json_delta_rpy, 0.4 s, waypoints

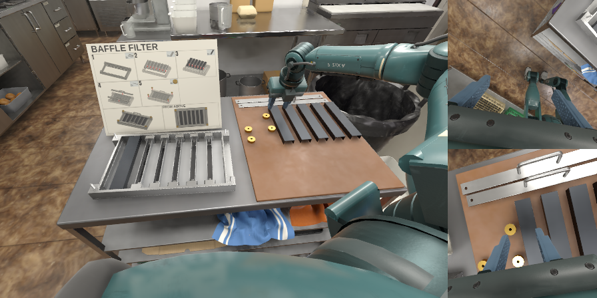R 534 -518 82, 32 -14 -94, -41 -91 0, 46. L 337 277 239, 0 1 -100, 0 -100 -1, 110. Base. Head -30 46. Camera 99 -41 492, 60 -35 -72, -50 -87 0

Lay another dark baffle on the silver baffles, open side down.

{"right": {"position": {"x": -1.3, "y": -14.2, "z": 0.0}, "rotation": {"roll": -0.2, "pitch": -0.1, "yaw": 0.0}}, "left": {"position": {"x": 0.1, "y": 0.2, "z": 0.0}}, "base": {"forward": 0.0, "left": 0.2, "turn_left": 0.0}}
